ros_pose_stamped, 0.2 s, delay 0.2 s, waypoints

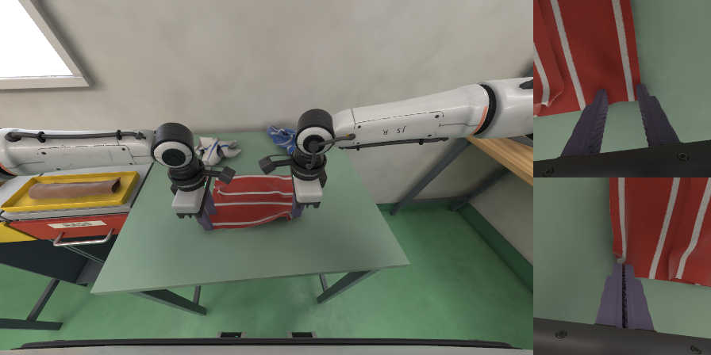R 410 -83 881, 0 0 -100, 100 2 0, 2. L 397 159 864, 0 0 -100, -100 -1 0, 38. Base. Head 0 48. Camera 148 0 1314, 67 0 -74, 0 -100 0
right_pose: {position: {x: 0.4102, y: -0.0833, z: 0.8810}, orientation: {x: 0.701, y: 0.713, z: 0.000, w: 0.002}}
right_gripper: {position: 0.0018}
left_pose: {position: {x: 0.3971, y: 0.1590, z: 0.8637}, orientation: {x: -0.711, y: 0.703, z: -0.002, w: 0.001}}
left_gripper: {position: 0.0380}
base: {forward: 0.0000, left: 0.0000, turn_left: 0.000}
head: {pan: -0.001, tilt: 0.839}

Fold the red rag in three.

right_pose: {position: {x: 0.4105, y: -0.0835, z: 0.8805}, orientation: {x: 0.702, y: 0.712, z: 0.002, w: 0.001}}
right_gripper: {position: 0.0000}
left_pose: {position: {x: 0.3966, y: 0.1590, z: 0.8617}, orientation: {x: -0.709, y: 0.705, z: -0.001, w: -0.001}}
left_gripper: {position: 0.0340}
base: {forward: 0.0002, left: 0.0000, turn_left: 0.000}
